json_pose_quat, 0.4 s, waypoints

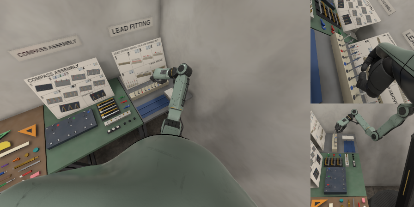R 698 158 910, 32 25 -92, -2 97 26, 0, tips 22 45 128, 25 68 130, 8 52 86, -13 49 76. Base. Head 14 56. Camera 100 18 1531, 54 14 -83, 25 -97 0
{"arm": {"position": [0.698, 0.158, 0.910], "rotation": [0.160, 0.013, 0.979, 0.129], "gripper": 0.000, "thumb": [0.022, 0.045, 0.128], "index": [0.025, 0.068, 0.130], "middle": [0.008, 0.052, 0.086], "ring": [-0.013, 0.049, 0.076]}, "base": [0.000, 0.000, 0.000], "head": [0.250, 0.980]}

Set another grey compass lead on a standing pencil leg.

{"arm": {"position": [0.696, 0.101, 0.883], "rotation": [0.390, -0.016, 0.910, 0.140], "thumb": [0.022, 0.044, 0.128], "index": [0.024, 0.069, 0.131], "middle": [0.008, 0.052, 0.090], "ring": [-0.013, 0.049, 0.080]}}
